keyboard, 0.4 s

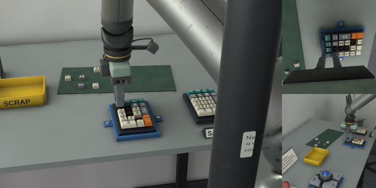R -56 604 983, 0 100 -1, 19 -1 -98, 22. Camera 647, 0 51 86, 100 0 0

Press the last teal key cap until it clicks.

> r7 x22
